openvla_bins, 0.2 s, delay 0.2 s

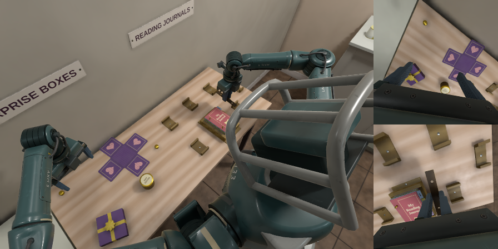R 190 -130 975, 3 56 83, 76 -55 34, 18. L -358 152 676, 1 57 82, 39 -76 52, 110. Base. Camera 822, -1 -57 -82

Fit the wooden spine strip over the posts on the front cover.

114 153 111 128 123 122 32 128 128 128 128 128 128 255 128 128 128
